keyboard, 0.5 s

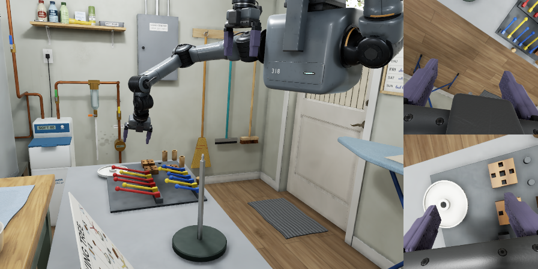R -295 382 1379, -23 90 35, 95 13 29, 94. L 118 -22 966, 0 100 0, -65 0 76, 94. Base. Camera 550, 1 24 97, 100 -4 0

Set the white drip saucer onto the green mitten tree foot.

R> a48 r17 s42 i17 q23 j4
